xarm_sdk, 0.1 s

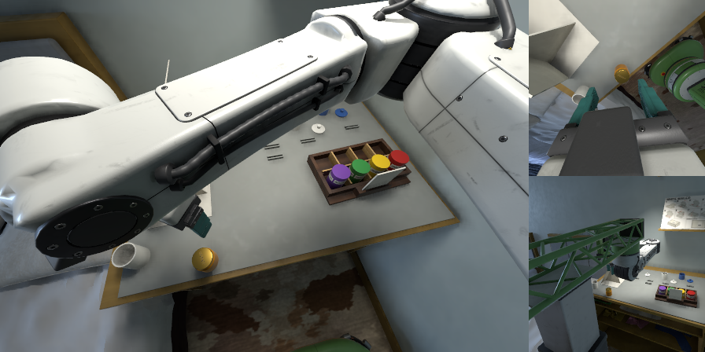R 641 303 223, 0 0 -100, -55 -84 0, 74. Base. Head -12 58. Camera 510 181 540, 52 -11 -85, -21 -98 0
arm.set_servo_cartesian([640.7, 302.9, 223.4, 179.9, 0.0, -33.3])
arm.set_gripper_position(667)
base.move(0.0, 0.0, 0.0)
head.move(-11.9, 58.0)

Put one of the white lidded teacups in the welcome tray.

arm.set_servo_cartesian([639.3, 359.4, 224.6, 180.3, 0.0, -33.4])
base.move(-0.1, 0.0, 0.0)
